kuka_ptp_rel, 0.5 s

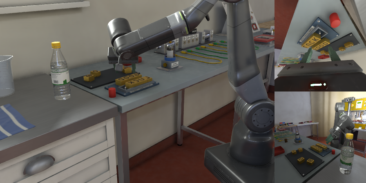R joints -69 24 88 -42 74 106, 404 361 957, 60 -25 -76, 38 92 0, 56. Torso joints 274. Base. Camera -614 684 1274, 88 -32 -36, -35 -94 -3

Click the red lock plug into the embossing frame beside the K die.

PTP_REL {A1 1.96, A2 -9.28, A3 11.84, A4 0.35, A5 -29.36, A6 -32.83}
